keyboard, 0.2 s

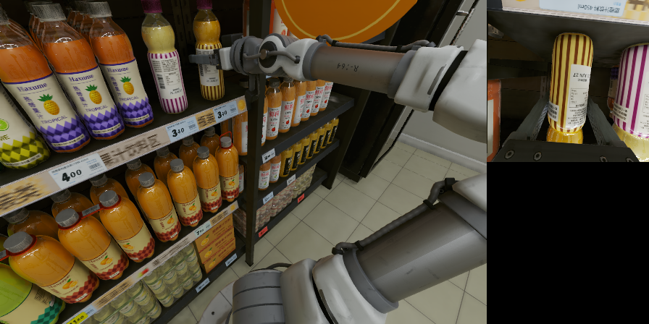R -95 139 571, -66 18 73, -74 0 -67, 63. Camera 1340, 0 65 76, 100 0 0

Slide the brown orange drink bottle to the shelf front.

> f1 z14
